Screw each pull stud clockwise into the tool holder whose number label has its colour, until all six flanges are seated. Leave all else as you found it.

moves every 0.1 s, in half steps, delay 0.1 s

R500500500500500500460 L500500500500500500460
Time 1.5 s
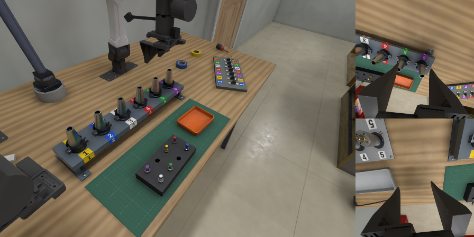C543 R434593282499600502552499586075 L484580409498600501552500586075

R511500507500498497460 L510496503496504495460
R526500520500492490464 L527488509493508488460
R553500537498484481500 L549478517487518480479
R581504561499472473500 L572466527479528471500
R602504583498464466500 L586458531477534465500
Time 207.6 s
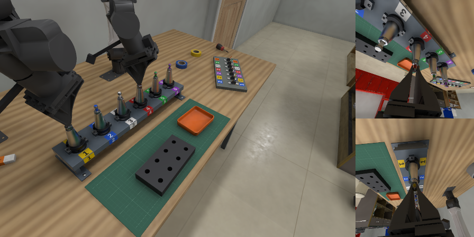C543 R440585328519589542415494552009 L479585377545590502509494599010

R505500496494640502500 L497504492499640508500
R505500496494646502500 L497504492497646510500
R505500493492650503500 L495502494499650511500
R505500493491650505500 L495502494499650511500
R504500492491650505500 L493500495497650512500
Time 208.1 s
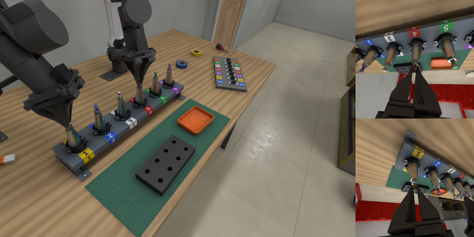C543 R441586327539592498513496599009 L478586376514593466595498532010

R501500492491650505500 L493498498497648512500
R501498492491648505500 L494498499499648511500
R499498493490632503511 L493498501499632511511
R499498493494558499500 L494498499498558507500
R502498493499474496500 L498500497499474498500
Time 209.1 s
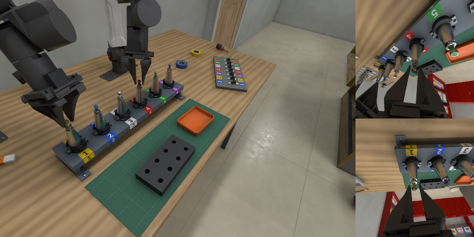C543 R441586326538592491531497595020 L477586376506593464599499514021

R502496506507350492500 L506494501496350488500
R502496506507352489500 L507494502497352487500
R504494505510354490500 L505494503497354487500
R505494503510364490500 L506494501497364487500
R504494502510386490479 L504494499498384488480
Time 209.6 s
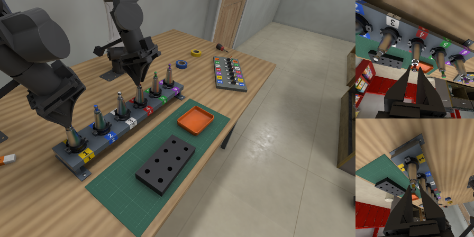C543 R440585328526590535429493570020 L479585377542590492532494594021

R502496503505448493500 L503498500499448496500
R502498503499518498500 L502500499498518501500
R501500502497582502500 L500504497499582506500
R503502498495622504500 L498504494499620508500
R503502495492640503500 L497504492497640510500
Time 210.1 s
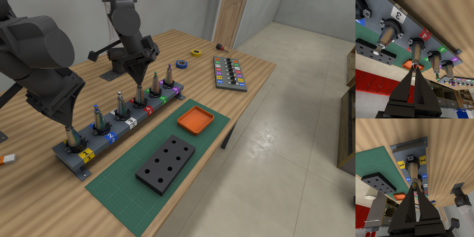C543 R441585328525589537425494565009 L479585377543590495526493596010

R503500495492646503500 L495504494497646510500
R503500495491648505500 L495502494499650511500
R502500493492650506500 L493500495499650511500
R501498494491650505500 L493500495497650512500
R499498493491650505500 L493500498497650512500
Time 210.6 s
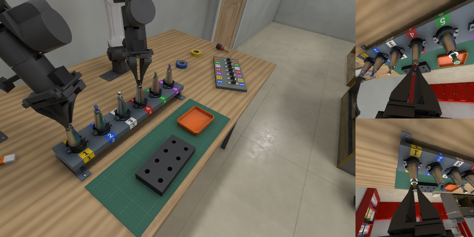C543 R441586326538592493524497597009 L478586376509593464598498521010

R498498494491648505500 L494498499500648513500
R496496495491638505500 L494498502500638513500
R498496497491598502500 L496500501499598511500
R500498497493552501500 L497500500498552507500
hold
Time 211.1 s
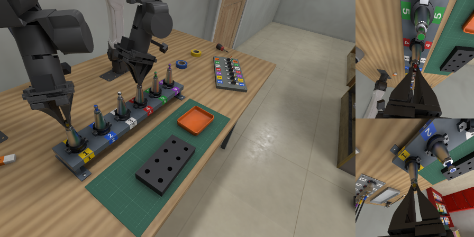C543 R440586326513592463593502538009 L476586377471592475574505433010

R502498499
R502498499497494500511 L500502497500494503511
R503496498500462497500 L500502497500460500500
R504496499503420495500 L499502496499420496500
R501496502507384492500 L502500499498384491500
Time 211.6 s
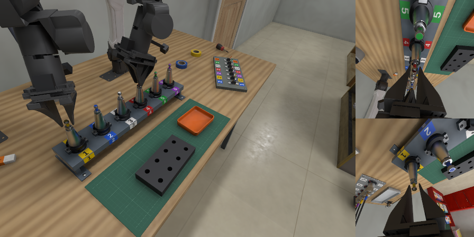C543 R441586326516592465589502545020 L477586376473592472579504439021

R501496502505364491500 L502496499497364490500
R503496500504354489500 L503494498496354488500
R505496503506350488500 L503494498496352488500
R505496503507348489500 L506496501496350488500
R502496503507350489500 L506494501497350487500
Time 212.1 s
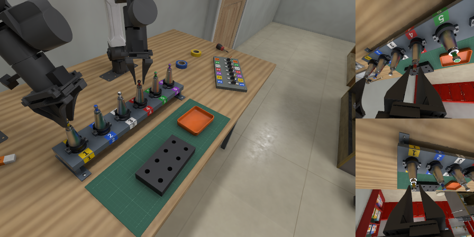C543 R441586327539592501509496600020 L478586376515593466594497535021

R502496503507352489500 L507494502497352487500
R501496504507356489500 L504494502497354487500
R505494503510364490500 L506496501497364487500
R504494505508384491480 L506496501498384488479
R504496505505448493500 L504498502499448496500
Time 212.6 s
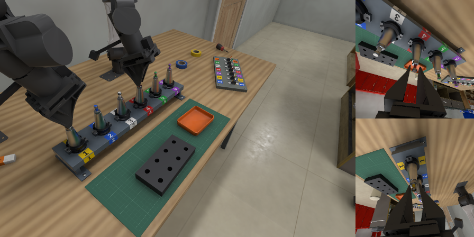C543 R440585328518589542413494549020 L479585377545589503506494600014

R502498503499520498500 L503500500498518501500
R501500502498584504500 L500502497499582506500
R503502498495622504500 L496504495499620508500
R503502495495640504500 L495504494497640510500
R503502495492646503500 L495502494497648510500
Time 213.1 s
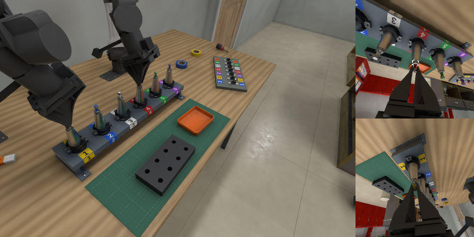C543 R441586328531590530439494579009 L479586377540591486545494589010

R503500495494650505500 L495502494499650511500
R501500494492650506500 L493500495499650511500
R501500494491650505500 L495500497499650511500
R498498494491650505500 L493498498497650512500
R498498494491650505500 L493498501500650513500
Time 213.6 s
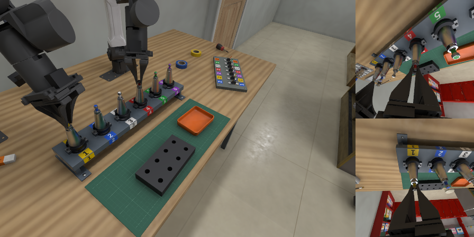C543 R441586326535592485544498590009 L477587376500593463600500499010

R496498495491634505511 L494498502499634511511
R499496496496560501500 L494498499497558505500
R500496497502474496500 L498500497499472498500
R504496499505404493500 L501500494498404494500
R504498502505368491500 L503498498497370490500
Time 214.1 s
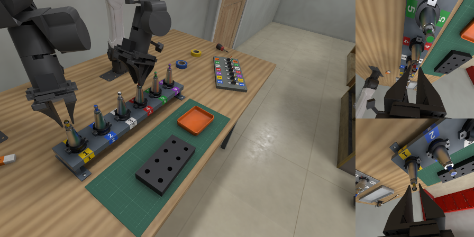C543 R441586326522592469581501559020 L477587376480593468588503453021

R503496500504356489500 L502494499496356488500
R504496502504352489500 L503492498496352488500
R504496505505350491500 L507494499496350488500
R502496506507350489500 L506494501496350488500
R501494504508350488500 L505494503497350487500
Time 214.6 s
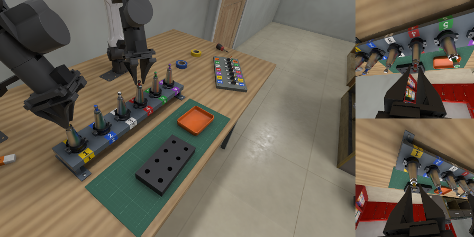C543 R441586327539592510487495599020 L478586376524592470584496555021

R501494504510354490500 L504494502497354487500
R504494505508364491500 L506496498497364487500
R504496505508386491480 L504496499498386488479
R502498503503448495500 L504498502499448496500
R499498506502520499500 L501500502498520501500
